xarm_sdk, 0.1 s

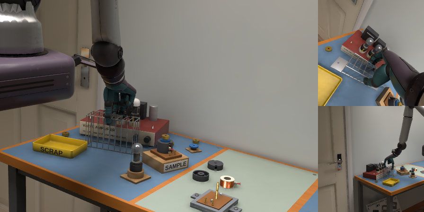R 502 165 93, -1 2 -100, 92 39 0, 47, tips 15 12 124, 24 74 126, 7 74 125, -11 43 56, -22 42 51. Camera -397 -735 473, 75 61 -26, 64 -76 7
arm.set_servo_cartesian([501.7, 165.2, 93.2, -179.9, -1.2, 112.8])
arm.set_gripper_position(420)
arm.move_thumb(15.3, 11.6, 124.3)
arm.move_index(23.6, 73.9, 125.7)
arm.move_middle(6.6, 74.1, 125.2)
arm.move_ring(-10.5, 42.5, 55.8)
arm.move_little(-22.2, 41.7, 51.1)

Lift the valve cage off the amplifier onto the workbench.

arm.set_servo_cartesian([502.3, 165.4, 93.2, -179.7, -1.2, 112.8])
arm.set_gripper_position(288)
arm.move_thumb(15.8, 25.7, 122.8)
arm.move_index(23.2, 66.9, 124.4)
arm.move_middle(6.5, 67.5, 123.6)
arm.move_ring(-10.8, 42.8, 55.5)
arm.move_little(-21.6, 41.3, 51.5)
